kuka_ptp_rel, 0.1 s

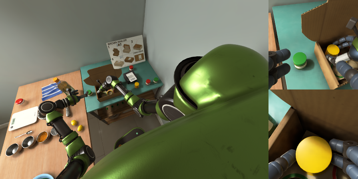R joints -8 16 76 48 -72 60, 666 -43 854, 56 18 -81, 31 -95 1, 44, tips 0 -31 145, 12 31 147, -12 31 146. L joints 6 10 103 65 -100 47, 612 102 1011, 64 -49 -59, -61 -79 1, 65, tips 0 42 145, 12 -41 147, -12 -41 147. Torso joints 665. Base. Camera 88 -38 1654, 41 -29 -86, -58 -81 0

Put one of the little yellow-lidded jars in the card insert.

R: PTP_REL {A1 0.13, A2 -0.30, A3 2.66, A4 -0.54, A5 -1.55, A6 1.90}
R: GRIP(48.7)
R: SET_thumb({thumb_x 0.0, thumb_y -2.9, thumb_z -0.5})
R: SET_index({index_x 0.0, index_y 2.4, index_z -0.5})
R: SET_middle({middle_x 0.0, middle_y 2.8, middle_z 0.0})
L: PTP_REL {A1 -1.09, A2 2.60, A3 -5.45, A4 -2.03, A5 1.16, A6 -0.25}
L: GRIP(66.0)
